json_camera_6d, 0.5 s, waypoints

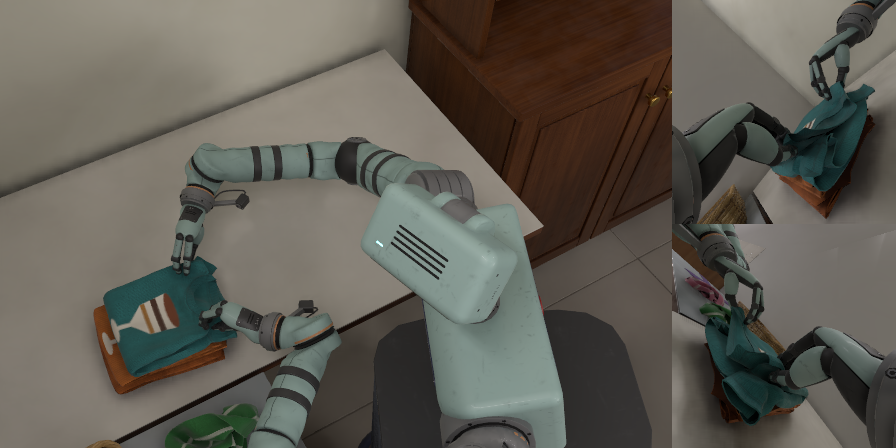R -279 81 1490, -17 96 23, -18 20 -96, 1, tips 13 30 105, 18 44 106, 3 43 107. L -217 175 1420, -66 29 69, 70 56 44, 1, tips 13 -33 104, 18 -46 105, 3 -47 104. Base. Camera 1331, 1 -60 -80
{"right": {"position": [-0.279, 0.081, 1.490], "rotation": [0.968, 0.210, -0.140, -0.183, 0.202, -0.962], "gripper": 0.001, "thumb": [0.013, 0.030, 0.105], "index": [0.018, 0.044, 0.106], "middle": [0.003, 0.043, 0.107]}, "left": {"position": [-0.217, 0.175, 1.420], "rotation": [0.258, -0.774, 0.579, 0.703, 0.561, 0.437], "gripper": 0.001, "thumb": [0.013, -0.033, 0.104], "index": [0.018, -0.046, 0.105], "middle": [0.003, -0.047, 0.104]}, "base": [0.000, 0.000, 0.000]}

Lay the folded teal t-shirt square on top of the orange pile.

{"right": {"position": [-0.280, 0.074, 1.491], "rotation": [0.960, 0.231, -0.159, -0.199, 0.163, -0.966], "gripper": 0.000, "thumb": [0.014, 0.047, 0.099], "index": [0.017, 0.034, 0.102], "middle": [0.004, 0.036, 0.102]}, "left": {"position": [-0.215, 0.174, 1.420], "rotation": [0.258, -0.775, 0.577, 0.696, 0.563, 0.445], "gripper": 0.000, "thumb": [0.014, -0.043, 0.100], "index": [0.017, -0.039, 0.103], "middle": [0.003, -0.045, 0.104]}, "base": [0.000, 0.000, 0.000]}
